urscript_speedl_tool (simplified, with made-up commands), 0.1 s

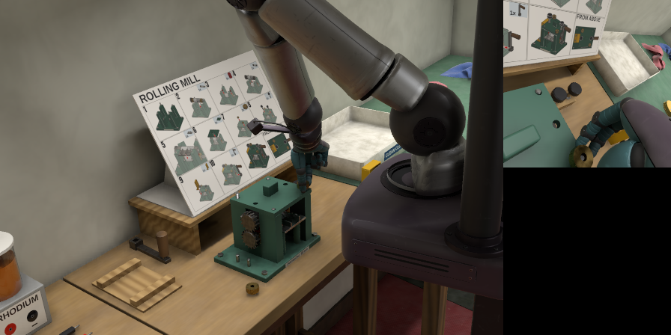R 76 642 1288, 0 100 0, 17 0 99, 18, tips 15 29 124, 23 63 125, 6 61 125, -10 42 56, -22 41 51. Camera 798, -3 42 91, 100 6 0

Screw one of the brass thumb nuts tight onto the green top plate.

speedl(in_tool([0.000, 0.000, 0.000, -0.01, 0.00, 2.22]), a=5)
rq_move(247)
set_thumb([0.000, 0.000, 0.000])
set_index([0.000, 0.000, 0.000])
set_middle([0.000, 0.000, 0.000])
set_ring([0.000, 0.000, 0.000])
set_little([0.000, 0.000, 0.000])
